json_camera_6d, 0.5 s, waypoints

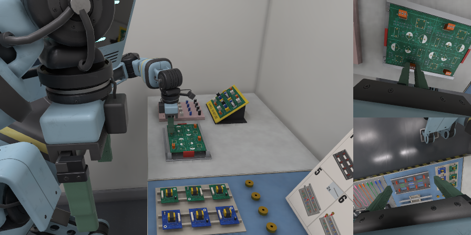R -100 81 325, 0 89 47, -10 -46 88, 110. L -23 44 1029, 0 89 46, 10 46 -88, 14. Base. Camera 570, 1 -88 -47
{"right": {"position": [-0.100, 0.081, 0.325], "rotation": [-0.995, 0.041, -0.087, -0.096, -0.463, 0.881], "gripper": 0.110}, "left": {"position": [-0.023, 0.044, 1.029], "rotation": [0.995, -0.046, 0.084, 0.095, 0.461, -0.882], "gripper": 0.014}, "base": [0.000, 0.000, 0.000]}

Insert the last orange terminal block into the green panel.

{"right": {"position": [-0.100, 0.081, 0.325], "rotation": [-0.995, 0.041, -0.087, -0.096, -0.463, 0.881], "gripper": 0.110}, "left": {"position": [-0.020, 0.046, 1.029], "rotation": [0.995, -0.046, 0.084, 0.096, 0.461, -0.882], "gripper": 0.008}, "base": [0.000, 0.000, 0.000]}
